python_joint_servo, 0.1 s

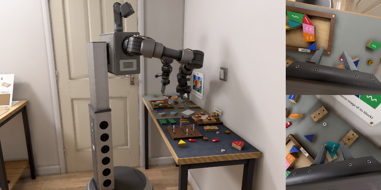R joints 77 24 -108 96 -40 -29 114, 574 -80 82, 40 30 -87, 60 -80 1, 44. L joints 93 12 -126 87 -61 12 -38, 504 164 95, -16 7 -99, 38 92 0, 58. Torso joints 842. Base. Camera -476 -1504 527, 41 88 -23, 90 -43 -1
right.servo_j([1.350, 0.411, -1.880, 1.679, -0.706, -0.511, 1.990])
right.gripper.move(0.044)
left.servo_j([1.620, 0.211, -2.192, 1.523, -1.069, 0.209, -0.661])
left.gripper.move(0.058)
torso.move(0.842)
base.move(0.000, 0.000, 0.000)

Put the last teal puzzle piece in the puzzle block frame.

right.servo_j([1.363, 0.361, -1.892, 1.677, -0.693, -0.442, 1.879])
right.gripper.move(0.039)
left.servo_j([1.624, 0.261, -2.220, 1.416, -1.028, 0.223, -0.788])
torso.move(0.839)
